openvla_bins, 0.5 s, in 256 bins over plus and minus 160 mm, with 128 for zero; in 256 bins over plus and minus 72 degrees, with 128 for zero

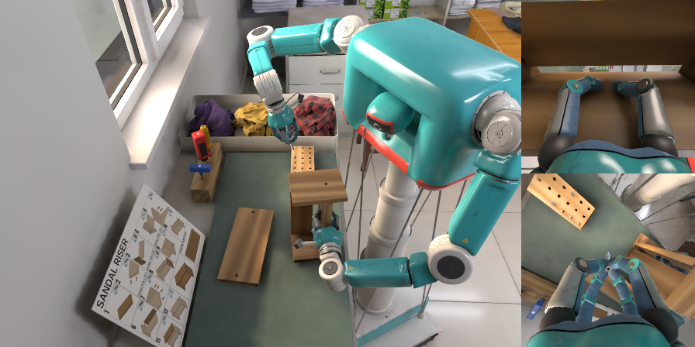R 92 -109 1277, 33 69 64, -17 71 -68, 1, tips 0 -8 122, 8 0 122, 0 6 122, -6 0 122. L 196 129 1222, 0 -67 74, -74 -49 -45, 19, tips 0 18 121, 19 0 122, 0 -14 122, -13 0 122. Base. Camera 1090, -7 -73 -68

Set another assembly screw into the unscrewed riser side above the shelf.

161 148 24 128 123 133 0 128 128 128 128 127 128 128 128 128 128 127 128 128 128 128 128 128 128 7 128 128 128 128 128 128 128 128 128 128 128 128 128 128 128
